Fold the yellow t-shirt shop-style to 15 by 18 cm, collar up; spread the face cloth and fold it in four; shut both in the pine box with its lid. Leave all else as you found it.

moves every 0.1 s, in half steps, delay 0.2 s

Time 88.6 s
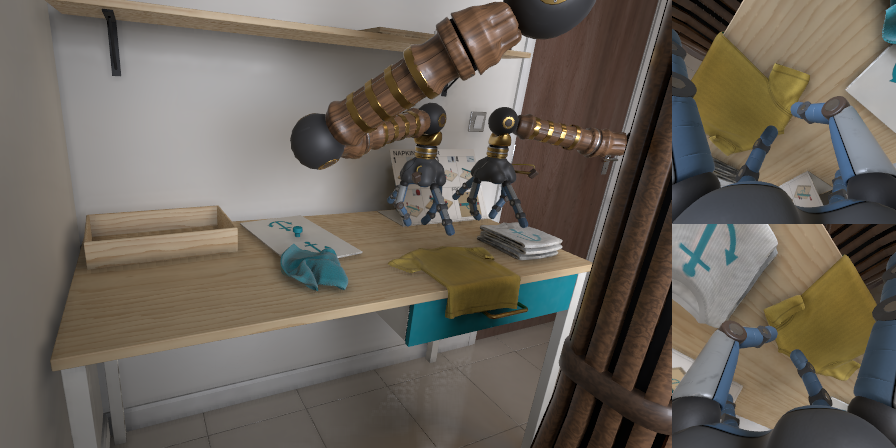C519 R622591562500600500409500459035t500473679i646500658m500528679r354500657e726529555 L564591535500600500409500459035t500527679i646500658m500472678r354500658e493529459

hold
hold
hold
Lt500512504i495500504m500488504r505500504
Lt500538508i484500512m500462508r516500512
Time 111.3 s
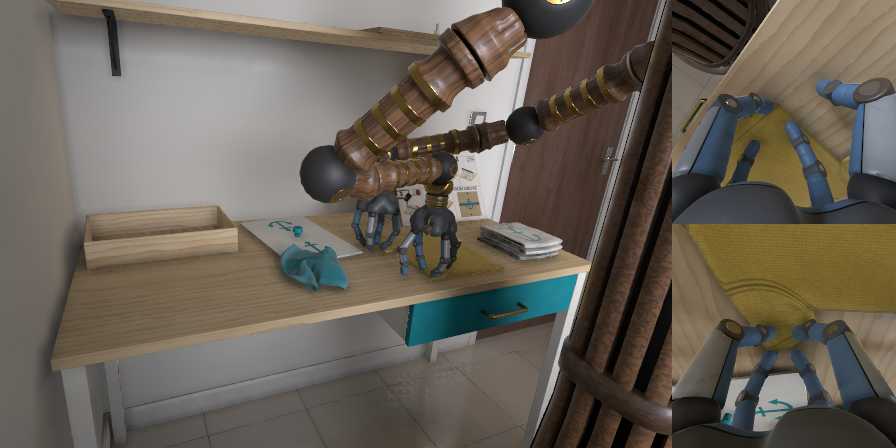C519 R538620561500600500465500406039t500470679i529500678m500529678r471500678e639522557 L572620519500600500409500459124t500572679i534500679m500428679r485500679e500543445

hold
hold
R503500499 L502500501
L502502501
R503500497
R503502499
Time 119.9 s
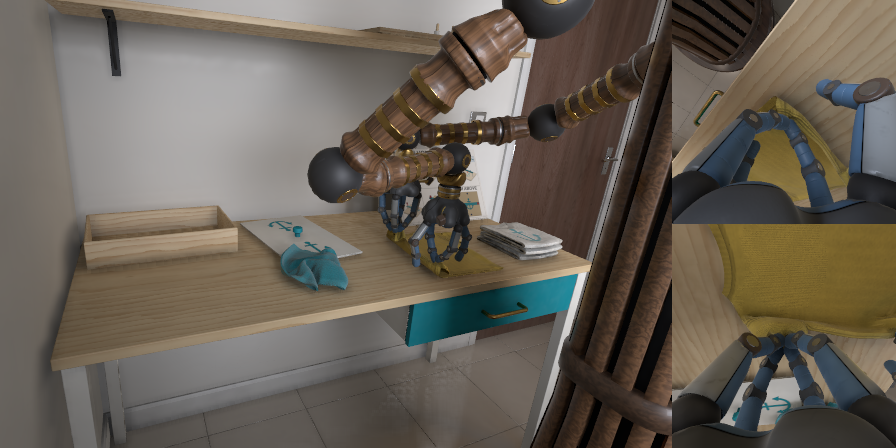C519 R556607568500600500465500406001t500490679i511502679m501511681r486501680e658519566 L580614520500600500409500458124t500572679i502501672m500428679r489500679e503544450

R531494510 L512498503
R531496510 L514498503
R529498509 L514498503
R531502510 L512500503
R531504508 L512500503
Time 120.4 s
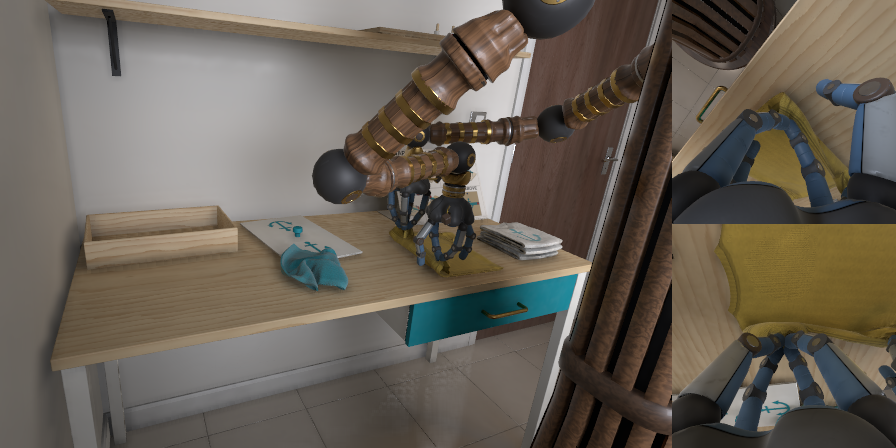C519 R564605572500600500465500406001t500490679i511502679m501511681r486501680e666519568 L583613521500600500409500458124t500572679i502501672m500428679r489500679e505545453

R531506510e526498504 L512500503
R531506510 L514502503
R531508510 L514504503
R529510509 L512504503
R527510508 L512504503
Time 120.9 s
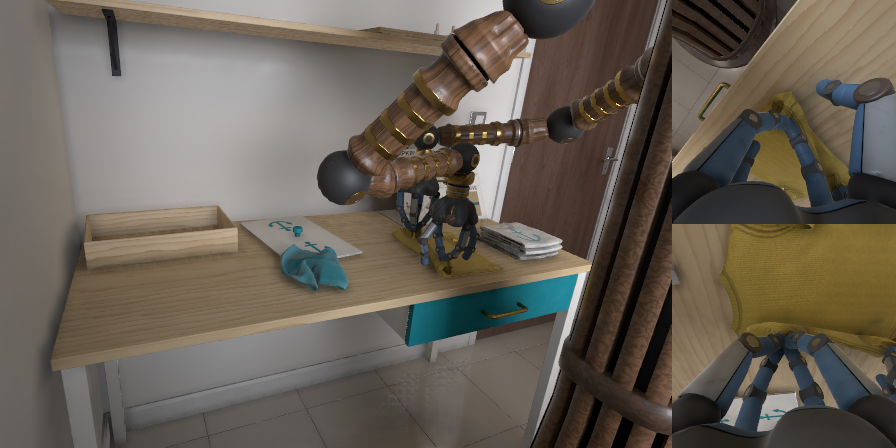C519 R572607575500600500465500406001t500490679i511502679m501511681r486501680e674520569 L586613523500600500409500458124t500572679i502501672m500428679r489500679e507546455

R525512508 L512504503
R525514508 L512504503
R523516507 L509506504
R521518506 L509506504
R517516505 L510506502
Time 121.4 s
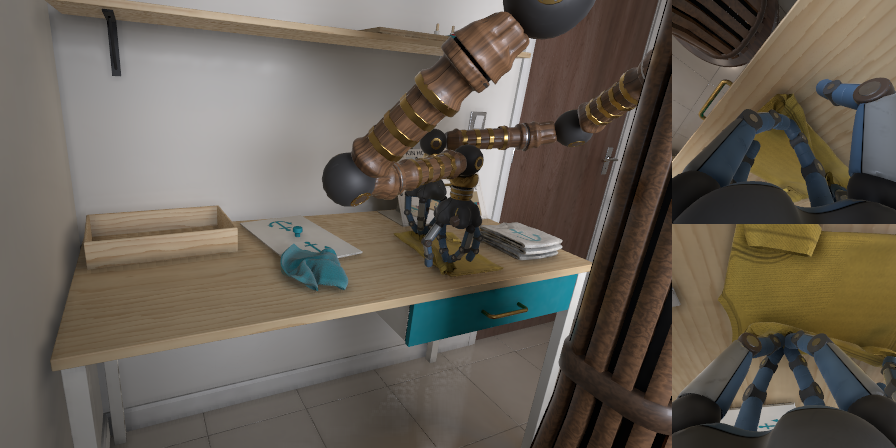C519 R579611578500600500465500406001t500490679i511502679m501511681r486501680e680522569 L589615524499600500409499458124t500572679i502501672m500428679r489500679e510547457

R514514503 L508506501
R512512503502498501500 L506506500
R508510501 L504504500
R506506502
R504504501 L503500499
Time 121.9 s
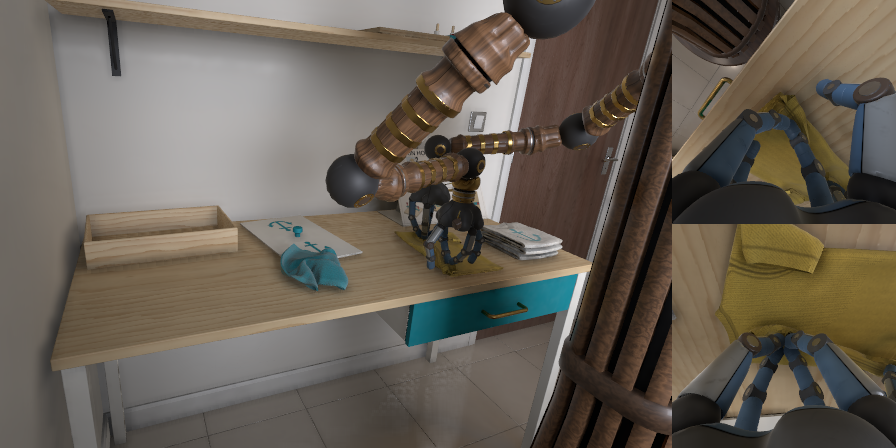C519 R583616579500600500466500406001t500490679i511502679m501511681r486501680e684524568 L591617525499600500409499458124t500572679i502501672m500428679r489500679e512548458

hold
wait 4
R500498496
hold
hold
hold
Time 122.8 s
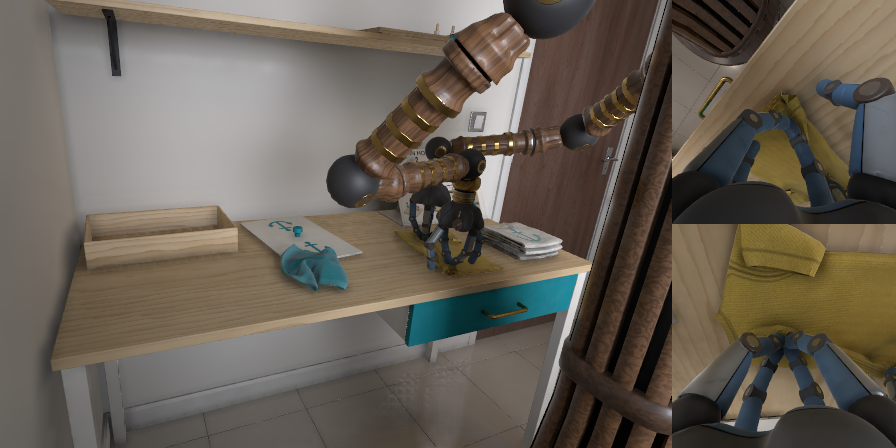C519 R583617579500600500465500406001t500490679i511502679m501511681r486501680e685524567 L592617525500600500409500458124t500572679i502501672m500428679r489500679e512548458

R499496497 L499498497
R495492496
R491486496 L498494495
R488482493 L494492493
R482480491500502500500e480488507 L491492494
R477480489 L490492494501500498500
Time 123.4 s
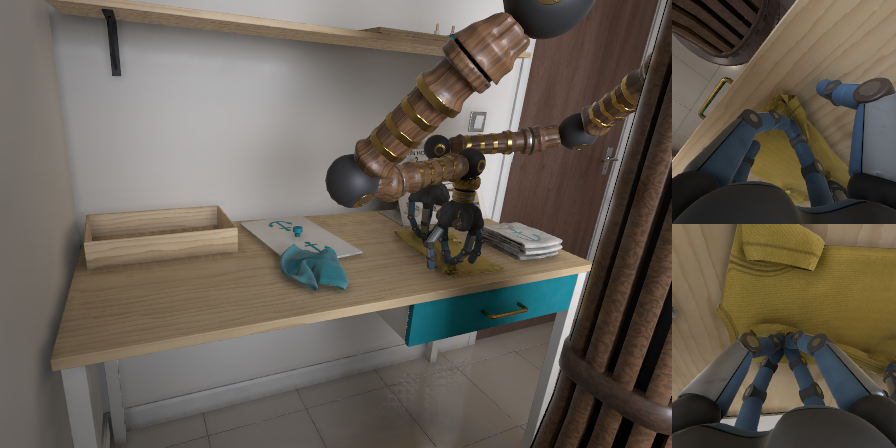C519 R581615579500600500465500406001t500490679i511502679m501511681r486501680e684524568 L591617525500600500409500458124t500572679i502501672m500428679r489500679e512548458

R475480488498500499500 L488492493
R475482488 L488494493
R475484488 L490494492
R473486487 L490496492
R473486487 L490496494
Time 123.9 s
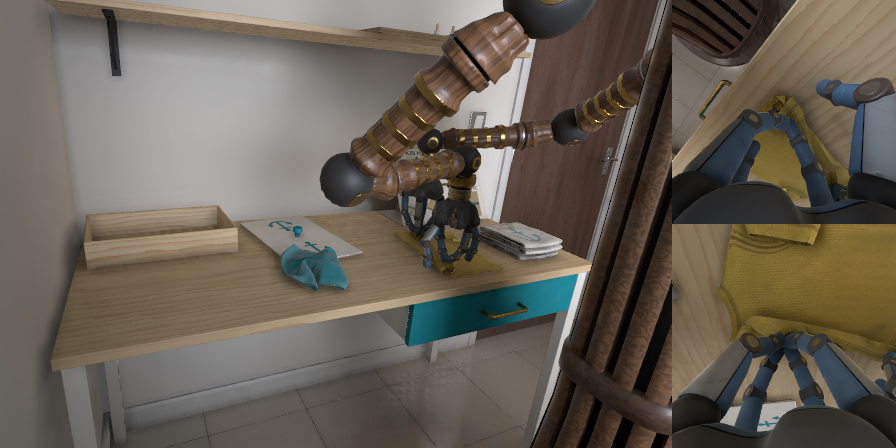C519 R575610576500600499465500406001t500490679i511502679m501511681r486501680e678521569 L588615523501600500409501458124t500572679i502501672m500428679r489500679e509547455

R471488486 L489496496
R471490486 L490496494
R471492486 L490496494
R475494488 L491498494
R480496490 L493498495
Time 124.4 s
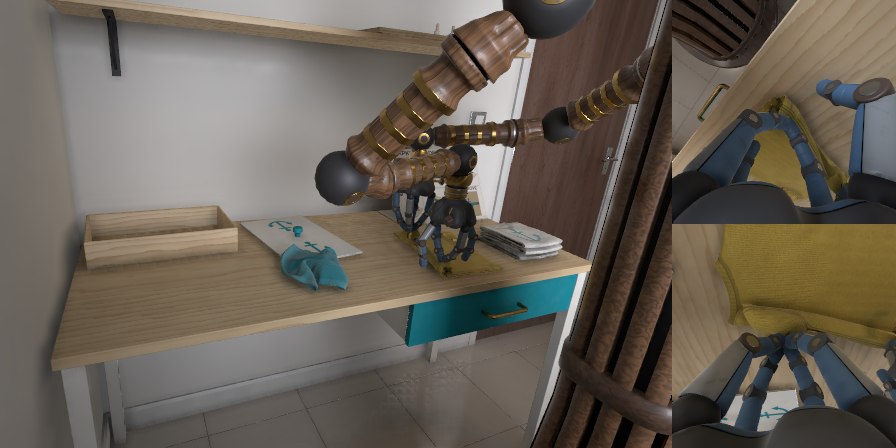C519 R567607573500600500465500406001t500490679i511502679m501511681r486501680e670520568 L585614522500600500409501458124t500572679i502501672m500428679r489500679e506546453

R486498492 L495498496
R493498495
R499498497
hold
hold
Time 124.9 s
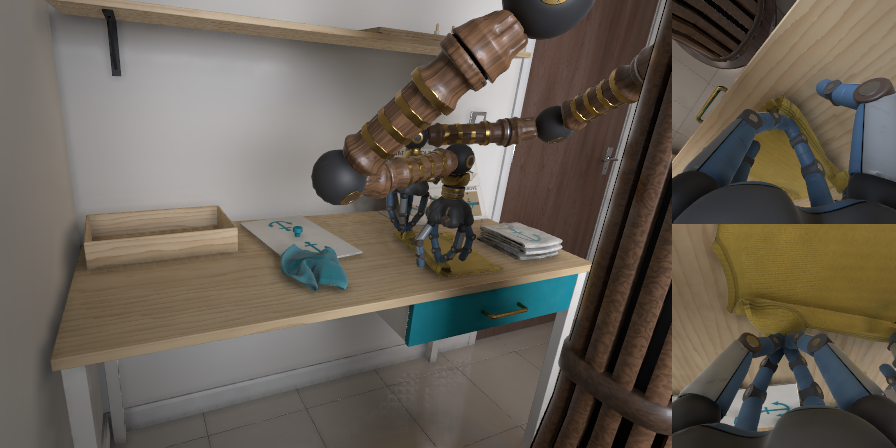C519 R562606571500600500465500406001t500490679i511502679m501511681r486501680e665520568 L583614521501600500409501458124t500572679i502501672m500428679r489500679e505545452

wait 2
R505500498
R507502498 L502500501
R512504503 L506502502
R517506505e512498503 L510502502
R521508506e516498504 L512502503
R521510506 L512502503
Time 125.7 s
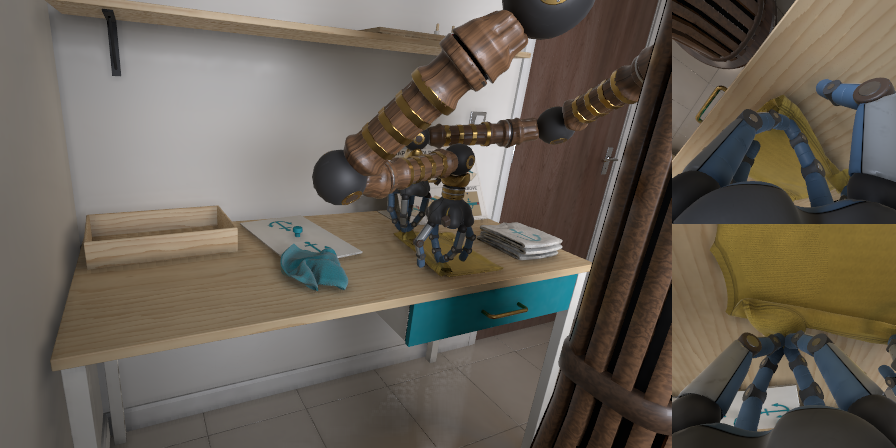C519 R563607571500600500465500406001t500490679i511502679m501511681r486501680e666520567 L583614522501600500409501458124t500572679i502501672m500428679r489500679e505545452

R521512506 L511502504499502502500
R523514507502500501500 L509504504
R521514506 L510506502
R522514504 L510504502
R522514504 L512504503
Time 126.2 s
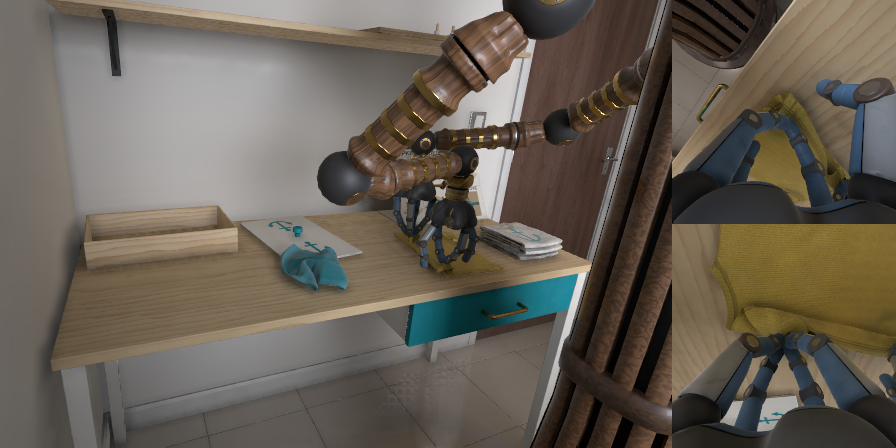C519 R569611574500600500465500406001t500490679i511502679m501511681r486501680e671521568 L586616523500600500409500459124t500572679i502501672m500428679r489500679e507546455

R519514505 L510506502
R517514505 L508506501
R516512504 L508504501
R510508502 L507502498
R506504502
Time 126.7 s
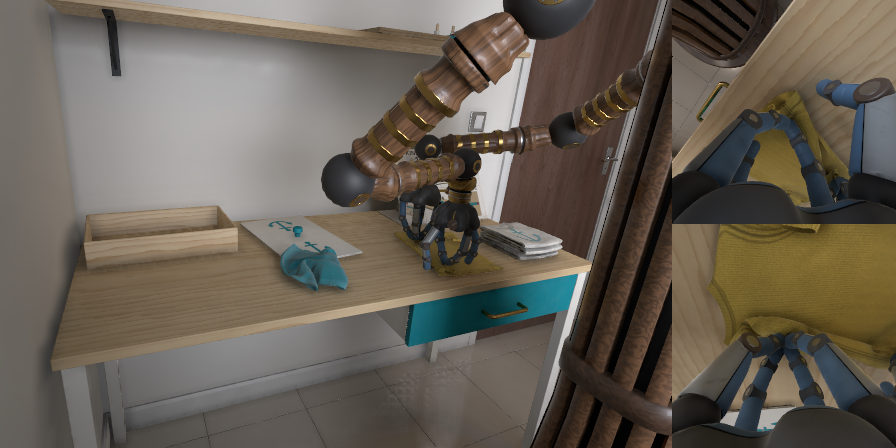C519 R574615575500600500465500406001t500490679i511502679m501511681r486501680e676524567 L588617524500600500409500459124t500572679i502501672m500428679r489500679e509547456

L501500498
hold
hold
hold
L504498500
L508500501
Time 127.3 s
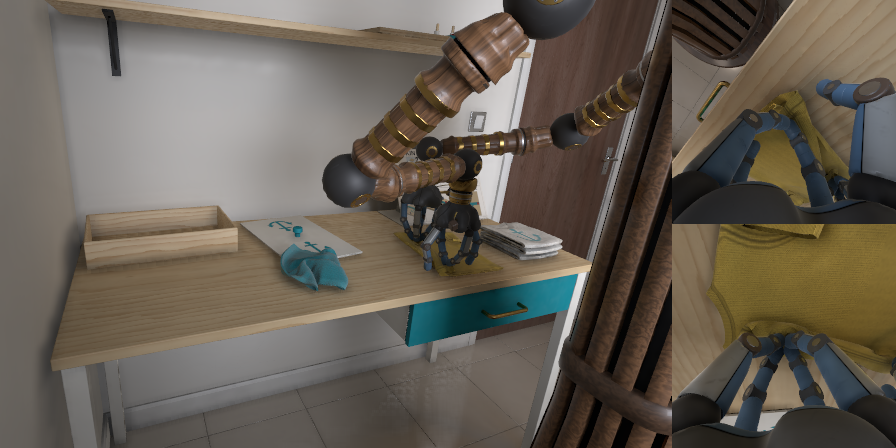C519 R575617576500600500465500406001t500490679i511502679m501511681r486501680e677524567 L589618524500600500409500459124t500572679i502501672m500428679r489500679e510548457

L510500502
L509500504501498498500
L509498504
L508498501
L506500500
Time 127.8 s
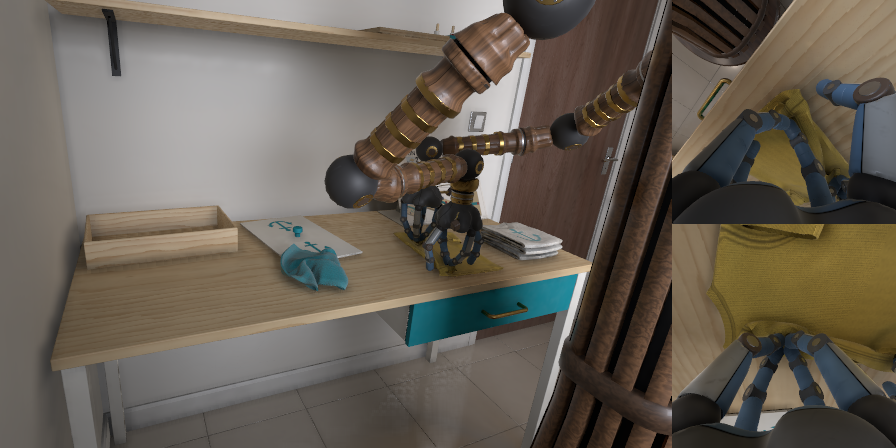C519 R575617576500600500465500406001t500490679i511502679m501511681r486501680e677524567 L591618525500600500409500458124t500572679i502501672m500428679r489500679e511548457

hold
hold
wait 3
Rt500528481i461498470m499461469 L501498498t500497500i516499505m500503500r488500500
Rt500517487i473498480m499474480r528499479 Lt500492500i528499507m500509500r481500500
Rt500496496i498498494m499498492r504499493 Lt500488500m500512500r483500500
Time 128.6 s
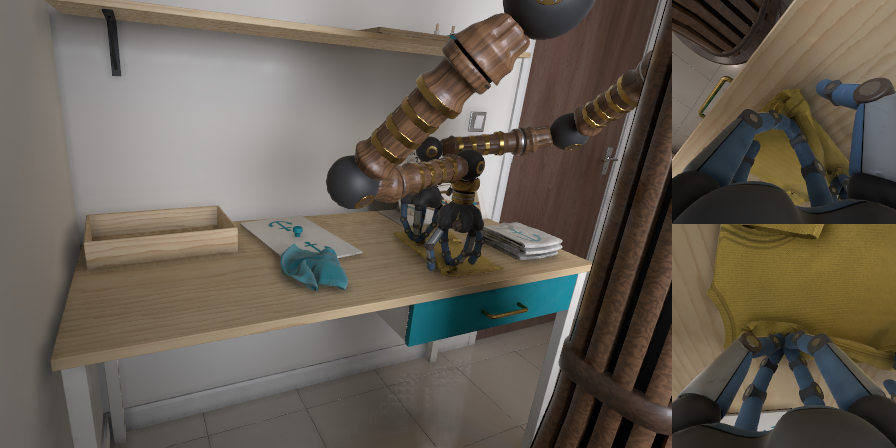C519 R575617576500600500465500406001t500490679i511502679m501511681r486501680e677524567 L592618525501600500409501458124t500572679i502501672m500428679r489500679e512549458

Rt500484499i517498500m499517498r486499498 Lt500488500m500512500
Rt500480501i519498500m499521500r484499500 Lt500488500i506500501m500512500
Rt500483502i518499502m499521501r482500502 Lt500488500m500512500
Rt500494501i508499501m500509501r492500502 Lt500488500m500512500
Rm500501500r498500501 Lt500488500m500512500
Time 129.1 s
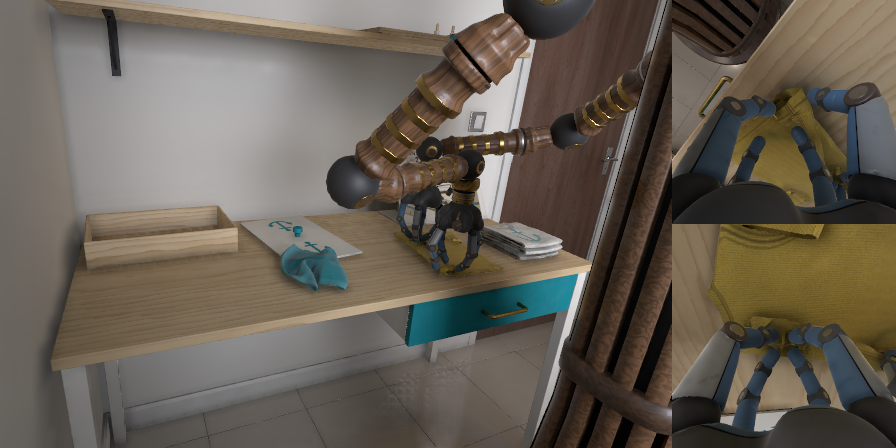C519 R575617576500600500465500406034t500473678i526500678m500526678r474500678e677524567 L592618525501600500409500458091t500555679i530500679m500444679r471500679e512549458

Ri499500500m500499500r501500500 Lt500488500m500512500
Rt500506498i492500497m500492497r509500497 Lt500488500m500512500
Rt500510495i486500494m500487494r515500493 Lt500489500m500512500
Rt500509496r512500494 Lt500495500m500510500
R503498499t500495502i506500503m500505503r494500503 L500498500t500496500m500505500
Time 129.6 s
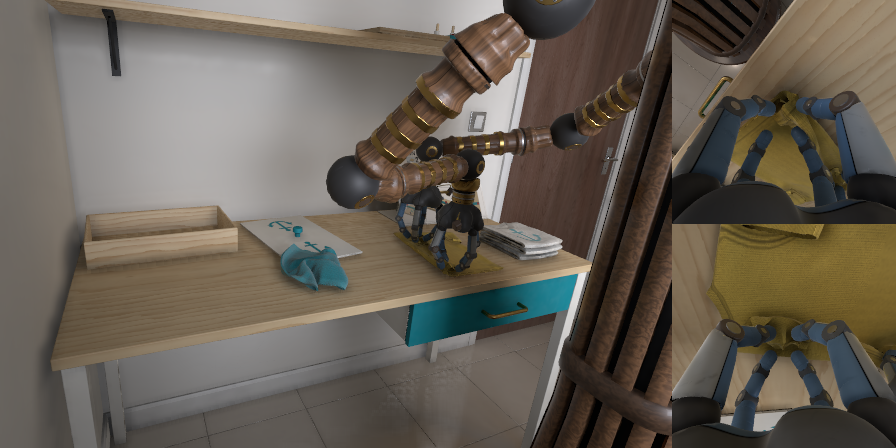C519 R575617576500600500465500406035t500473678i526500677m500527677r473500677e677524567 L592618525501600500409500458054t500535679i530500679m500462679r470500679e512549458

Lt500495498i494500497m500506497r507500497
Lt500487494i482500492m500516492r518500492
R501496498 Lt500485492i477500488m500521489r523500488
Lt500492496i487500494m500512495r513500494
Lt500500501i500500501m500500501r500500501
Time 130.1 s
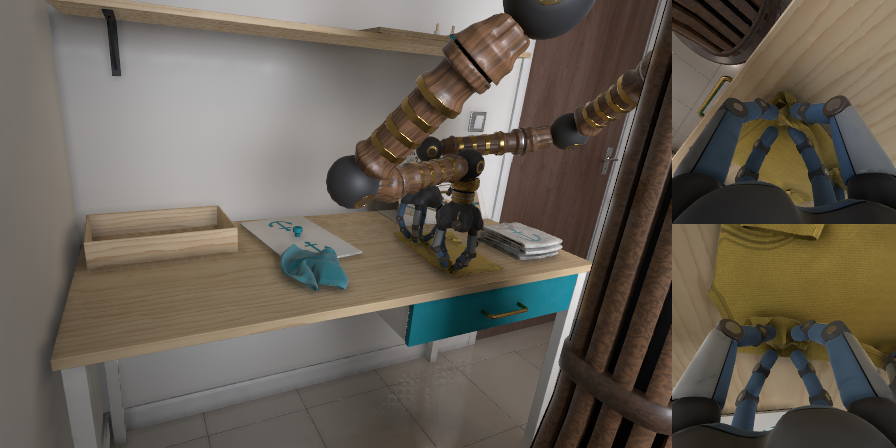C519 R575616576500600500465500406039t500470679i529500679m500529679r471500679e677524567 L592618526501600500409500458025t500523675i519500674m500478674r481500674e512549458

R503498499 L500500500t500505504i507500505m500492505r493500505
R503498499500498500500 Lt500505504i507500505m500492505r492500505
Li506500504m500493504r494500504
R501496498 L503498499t500502502i504500503r496500503
L503498499499500502500i503500502m500497502r497500502
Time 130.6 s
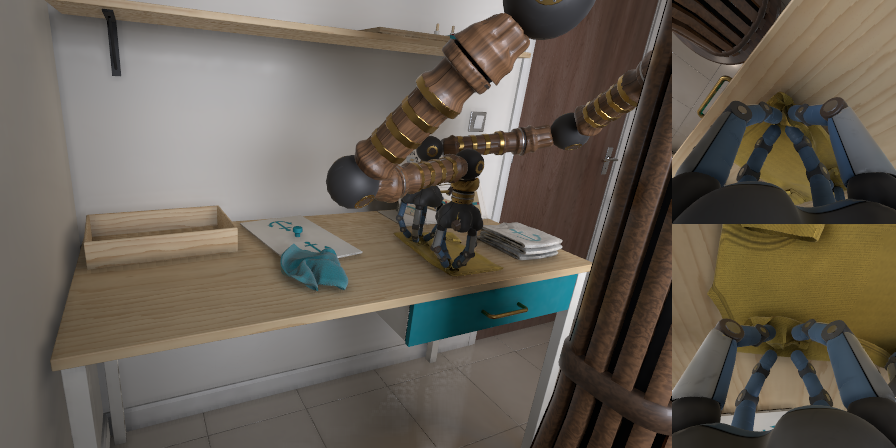C519 R575616576500600500466500406039t500470679i529500679m500529679r471500679e677524567 L591618526501600500409501458024t500523677i517500675m500478675r482500675e512549458

Lt500501501
R503498499 L500498500m500498501
Li501500501r499500501
Lr499500501
L501500498i501500501r499500501
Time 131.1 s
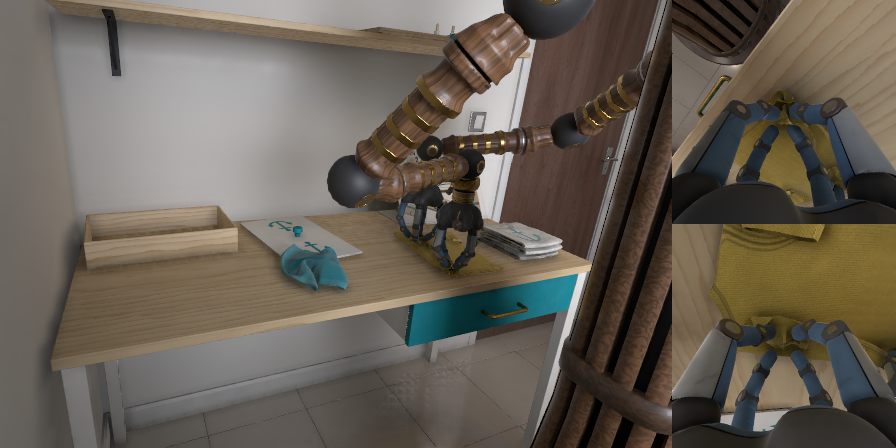C519 R576616576500600500466500406039t500470679i529500679m500529679r471500679e678524567 L592618526500600500409500458030t500524678i521500677m500474678r479500677e512549459

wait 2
R503498499 L503500499
R504498500 L504500500
R508500501 L506498500502502501500
R511502504 L507498503
R515502506 L511500504
R517502505 L513500505
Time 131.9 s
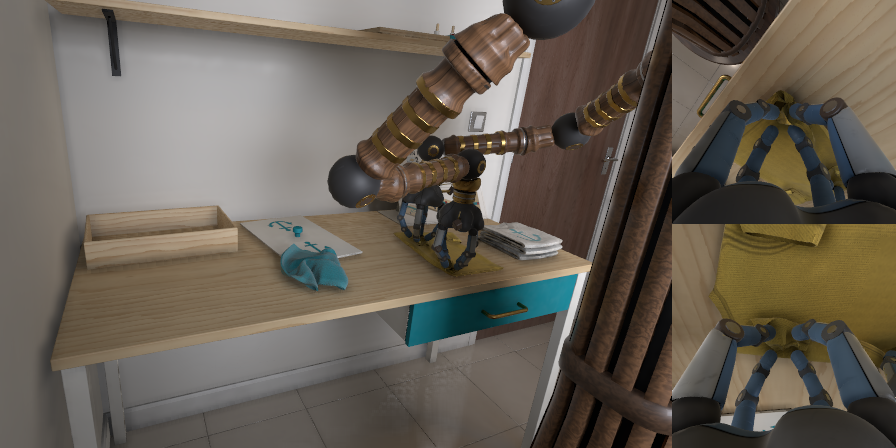C519 R577616577500600500466500406039t500470679i529500679m500529679r471500679e678524567 L592618527500600500409500459031t500524678i522500678m500474678r478500678e513549459

R519502505 L515500506
R522502509498502499500 L517500507
R524502509 L517498507
R523502507500500500500e514494503 L515498506
R525500508 L516498504t500503501i505500501m500499501r495500501
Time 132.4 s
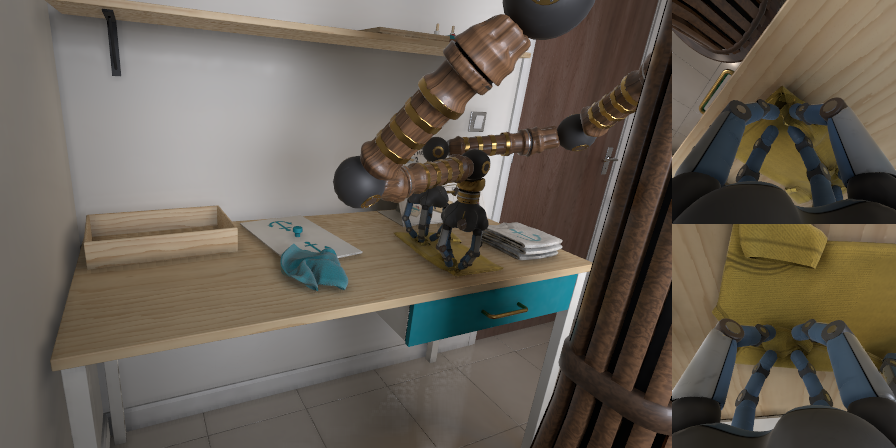C519 R582617579500600499465499406040t500470679i529500679m500529679r471500679e683524567 L596618529499600500409500459031t500524678i522500678m500474678r478500678e516549462

R526498510 L516498504t500505501i508500501m500496501r492500501
R526498510 L515498506t500505500
R526496510 L516496504r496500500
R523496507 L514494503
R519496505 L512492503
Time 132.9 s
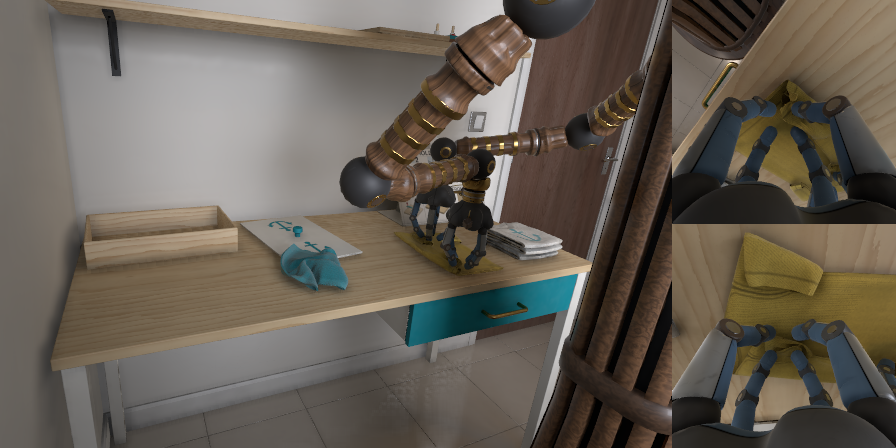C519 R589617582500600500465500406040t500470679i529500679m500529679r471500679e689524568 L600618531499600500409499459039t500529679i529500679m500471679r471500679e519550465

R516494504 L508490501
R512490503 L506488500
R510484502 L506484502
R508478501 L506478500
R504474500 L504476500
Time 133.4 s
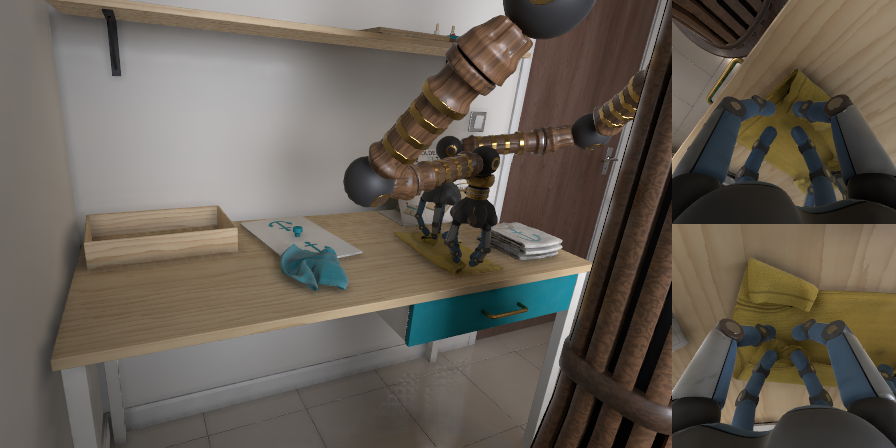C519 R593616584500600500465500406040t500470679i529500679m500529679r471500679e694523568 L603615532499600500409500459040t500530679i530500679m500470679r470500679e521550468

R503474499 L503476499
R502478501 L501480498
R502482501 L501484498
R501488498 L501488498
R499492497 L501492498
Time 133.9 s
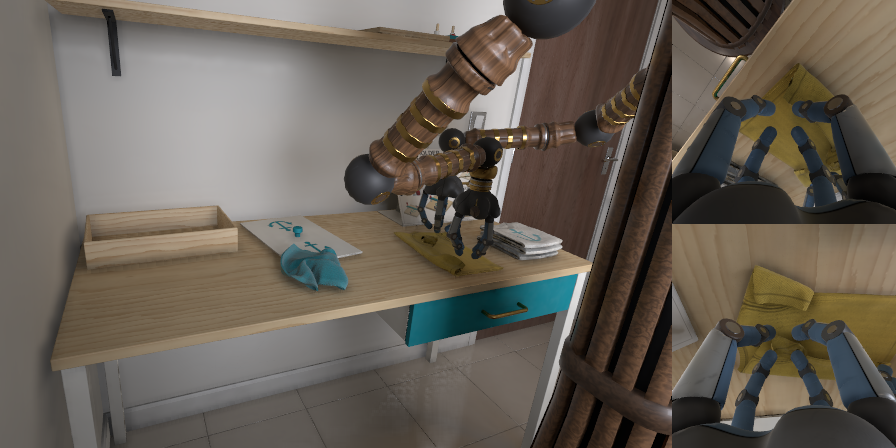C519 R594610585500600500465500406040t500470679i529500679m500529679r471500679e696521569 L604610532499600500409500459040t500530679i530500679m500470679r470500679e521549470

hold
hold
R501498498
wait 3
L499498497
hold
hold
R503498499t500502500i498500500m500498500r503500500 L503500499
R506498502t500503499i496500498m500496498r504500498 L508500501
R512498507t500510496i484500493m500484493r516500493 L519500505
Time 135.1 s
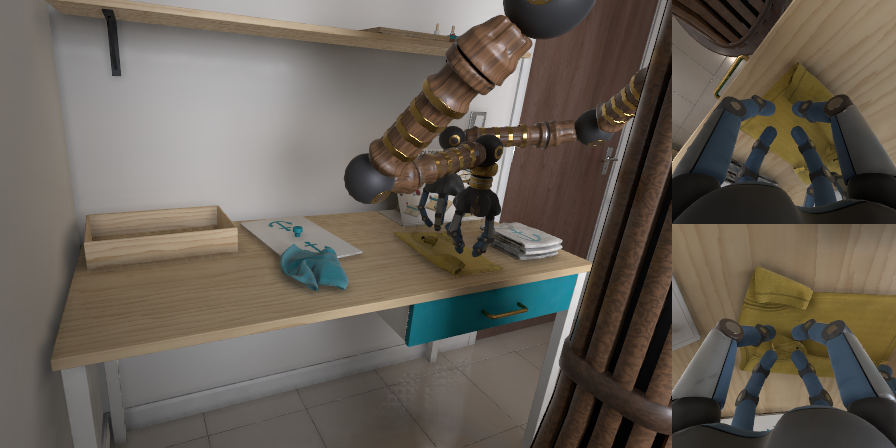C519 R594608585500600500465500406040t500470679i529500679m500529679r471500679e696520569 L604608532499600500409500459040t500530679i530500679m500470679r470500679e521549470

R519498512t500501500i499500500m501500500r501500500 L527498508501500498500
R522498515t500506497i492500496m500492496r509500496 L532500512
R523500518t500497503i506500504m500506504r494500504e512490503 L535502514
R525500518t500502499i497500499m500497499r503500499 L537502515
R527498519t500507496i489500494m500489494r511500494 L535502514
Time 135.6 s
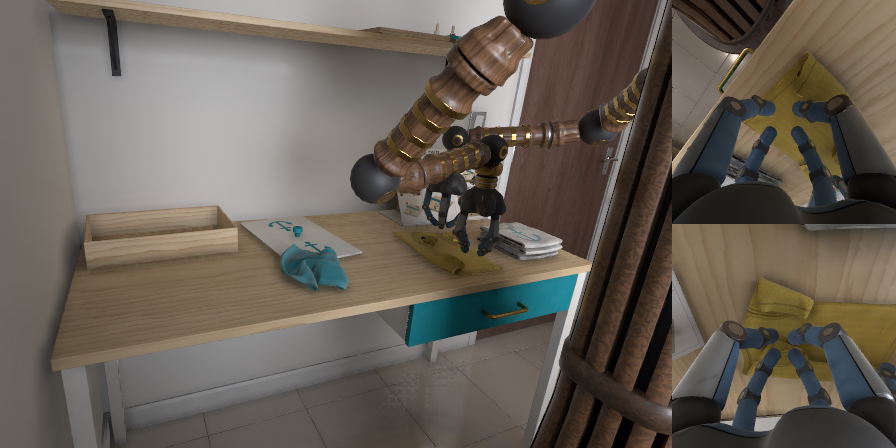C519 R598608588500600500465500406026t500476677i521500676m500522676r479500676e699520569 L609609535500600500409500459040t500530679i530500679m500470679r470500679e525549474

R526498517t500498501i504500502m500503502r496500502 L534502513
R526498517m500507504 L534504513
R526504517t500494504 L532508512501498498500
R526512517 L531514510
R524516516 L527516508
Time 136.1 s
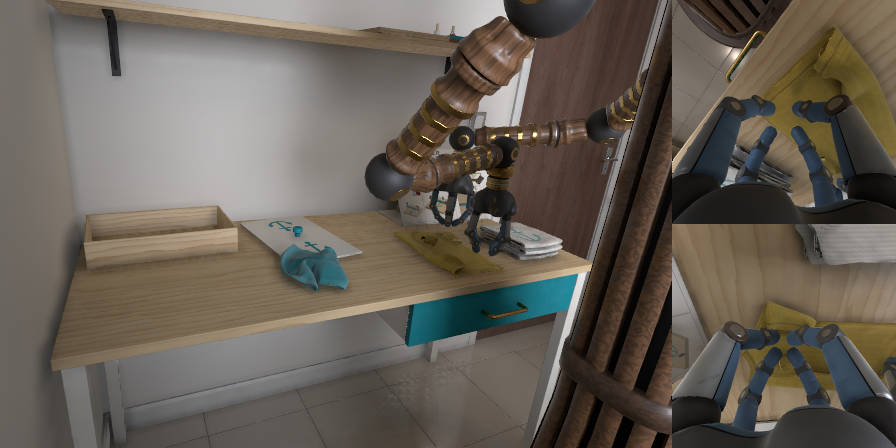C519 R605608594500600500465499406026t500476678i522500677m500521677r479500677e705518569 L619610539500600500409500459040t500530679i530500679m500470679r470500679e534549481

R519514512 L522514509
R514510508503500499500 L515510506
R507506503 L510506502
R502502501
R501498498
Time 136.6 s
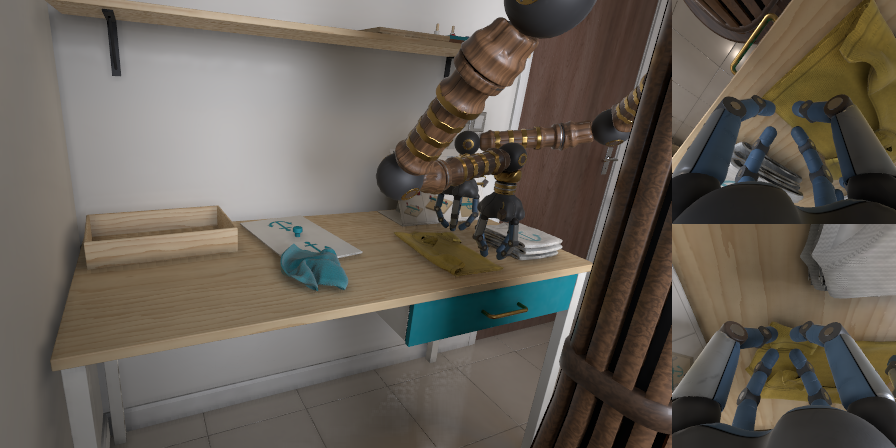C519 R611612598500600500465500406031t500474679i526500679m500525678r475500679e708519568 L626614542500600500409500458040t500530679i530500679m500470679r470500679e540550484

hold
hold
Lt500513500i505500499m500493499r507500500
hold
Lt500514500m500493499r507500500
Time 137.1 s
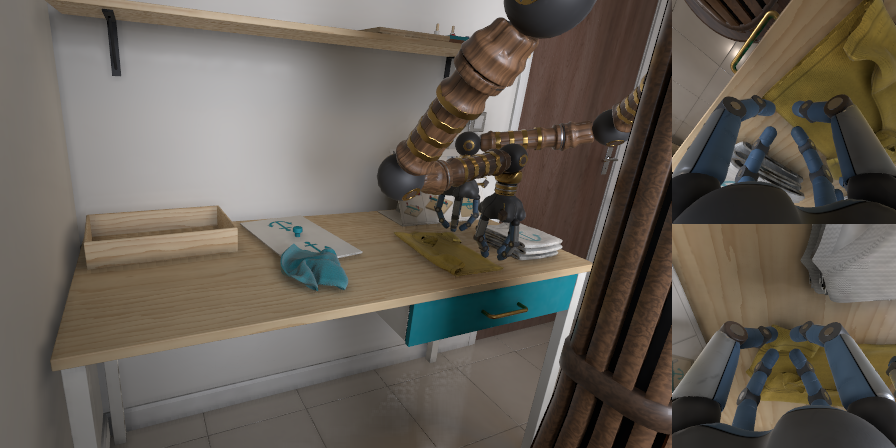C519 R612613599500600500465500406031t500474679i526500679m500525678r475500679e709519568 L627614543501600500409501458041t500530679i530500679m500470679r470500679e540550484

Lt500516500m500491500r507500500
Lt500517501m500490501r507500500
Lt500517500m500490501r507500499
Lm500489501r505500499
Lm500489501
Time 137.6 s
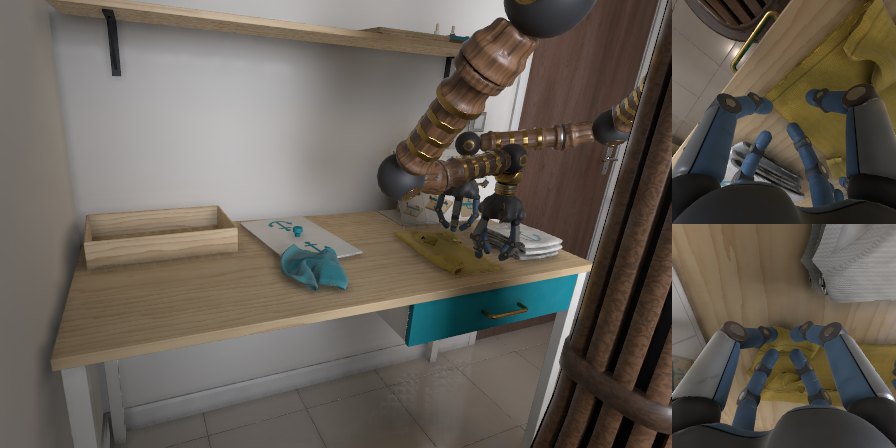C519 R612613599500600500465500406031t500474679i526500679m500525678r475500679e709519568 L627614543501600500409501458081t500557679i535500678m500457678r481500679e540550484

Lm500489500
Lm500489500
Lm500490499
Lm500493500
L499500497
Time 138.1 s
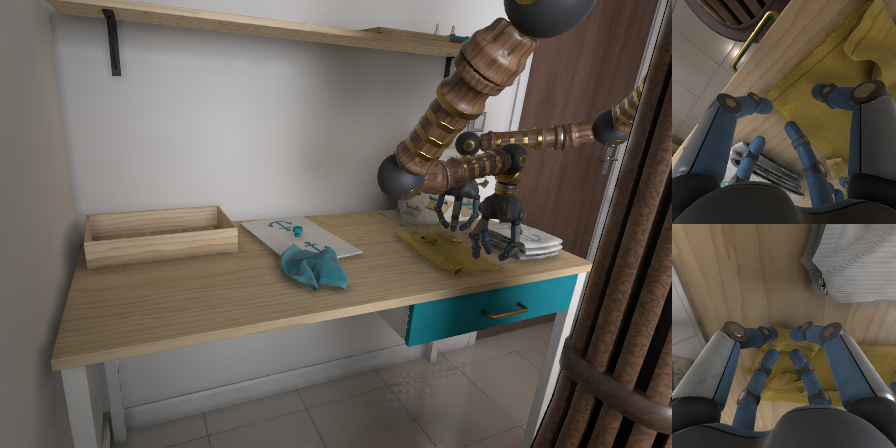C519 R612613599500600500465500406031t500474679i526500679m500525678r475500679e709519568 L627614543501600500409501458104t500565679i535500678m500441679r485500679e540550484

R499502497 L499504497
R499508497 L501508498
R499514497 L501510496
R501518496 L501514496
R501518496 L501518496499502502500
